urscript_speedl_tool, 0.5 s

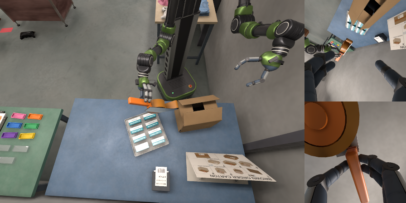R -51 671 313, 16 0 -99, 46 -89 7, 16, tips 0 -18 145, 12 13 146, -12 17 146. L 433 570 399, -75 61 -25, 49 26 -83, 81, tips 0 50 145, 12 -49 147, -12 -48 146. Base. Camera 1910, -2 91 42, 100 3 0

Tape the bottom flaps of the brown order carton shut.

speedl(in_tool([0.049, -0.091, 0.001, 0.00, 0.00, 0.00]), a=5) # right
rq_move(253) # right
set_thumb([0.000, 0.000, 0.000]) # right
set_index([0.000, 0.000, 0.000]) # right
set_middle([0.000, 0.000, 0.000]) # right
speedl(in_tool([0.079, 0.027, 0.062, 0.00, 0.00, 0.00]), a=5) # left
rq_move(90) # left
set_thumb([0.000, 0.000, 0.000]) # left
set_index([0.000, 0.000, 0.000]) # left
set_middle([0.000, 0.000, 0.000]) # left
set_base([0.000, 0.000, 0.000])
